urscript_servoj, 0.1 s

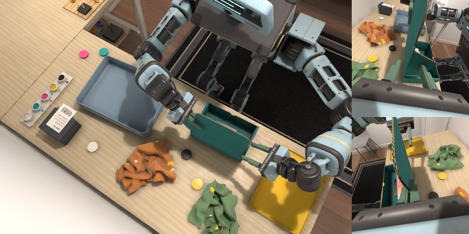R joints 116 6 -46 74 -88 82 -30, 586 91 192, -2 78 -62, 100 3 2, 3. L joints 135 58 -87 74 -32 86 -75, 574 292 169, -6 -85 -53, -100 7 0, 50. Torso joints 253. Base. Camera 889 241 1124, -28 -24 -93, -54 84 -5
servoj([2.0241, 0.1064, -0.8060, 1.2927, -1.5443, 1.4320, -0.5206]) # right
rq_move(249) # right
servoj([2.3498, 1.0187, -1.5179, 1.2864, -0.5625, 1.5024, -1.3024]) # left
rq_move(140) # left
set_torso([0.253])
set_base([0.000, 0.000, 0.0000])

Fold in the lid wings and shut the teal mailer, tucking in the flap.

servoj([2.0234, 0.1077, -0.8099, 1.3029, -1.5558, 1.4217, -0.5046]) # right
rq_move(255) # right
servoj([2.3428, 1.0036, -1.5101, 1.3293, -0.5668, 1.4545, -1.2694]) # left
set_base([0.000, 0.000, 0.0001])
